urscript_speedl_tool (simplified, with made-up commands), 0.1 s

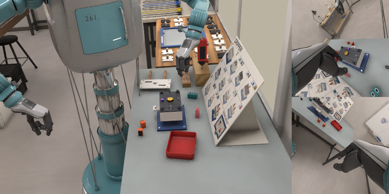R -409 646 908, 0 100 0, 98 0 -20, 10, tips 15 29 125, 15 64 125, 7 44 74. L 105 619 1229, 0 100 -1, 55 1 83, 16, tips 15 -26 124, 15 -69 125, 7 -43 74. Base. Camera 1599, -4 51 86, 100 9 0

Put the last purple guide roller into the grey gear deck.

right: speedl(in_tool([0.000, 0.000, 0.000, 0.00, 0.00, 0.00]), a=5)
right: rq_move(229)
right: set_thumb([0.000, 0.000, 0.000])
right: set_index([0.000, 0.000, 0.000])
right: set_middle([0.000, 0.000, 0.000])
left: speedl(in_tool([-0.029, 0.143, -0.153, 0.04, 0.07, 0.29]), a=5)
left: rq_move(213)
left: set_thumb([0.000, 0.000, 0.000])
left: set_index([0.000, 0.000, 0.000])
left: set_middle([0.000, 0.000, 0.000])
set_base([0.000, 0.000, 0.00])
